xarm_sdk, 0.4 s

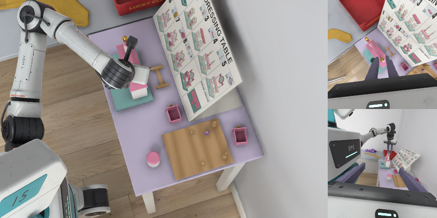R 308 -91 1055, -4 99 -17, 100 4 -1, 128. L 376 406 1004, 17 42 -89, 93 -37 0, 25. Base. Camera 379 -181 2350, 5 31 -95, 99 -16 0
right.set_servo_cartesian([308.5, -91.5, 1054.6, -177.6, -80.4, 89.7])
right.set_gripper_position(850)
left.set_servo_cartesian([375.9, 405.7, 1003.7, 179.8, -26.8, 68.1])
left.set_gripper_position(168)
base.move(0.0, 0.0, 0.0)

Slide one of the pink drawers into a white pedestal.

right.set_servo_cartesian([308.3, -91.7, 1054.4, -177.6, -80.4, 89.8])
left.set_servo_cartesian([398.3, 392.8, 1021.2, 180.2, -25.2, 54.1])
base.move(-0.1, 0.0, 0.0)
